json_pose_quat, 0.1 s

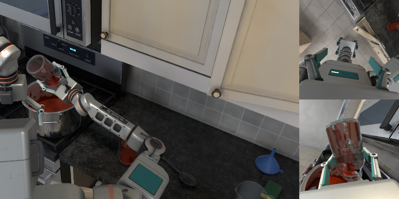R 783 -58 1277, 79 61 8, 44 -66 61, 95. L 343 11 1368, 0 0 -100, 0 -100 0, 144. Camera -500 -203 2115, 77 -20 -60, -18 -98 10
{"right": {"position": [0.783, -0.058, 1.277], "rotation": [0.001, -0.535, -0.414, -0.736], "gripper": 0.095}, "left": {"position": [0.343, 0.011, 1.368], "rotation": [0.000, 1.000, 0.000, 0.000], "gripper": 0.144}}

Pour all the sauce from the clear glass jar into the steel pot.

{"right": {"position": [0.783, -0.058, 1.278], "rotation": [0.001, -0.535, -0.414, -0.737], "gripper": 0.075}, "left": {"position": [0.342, 0.011, 1.368]}}
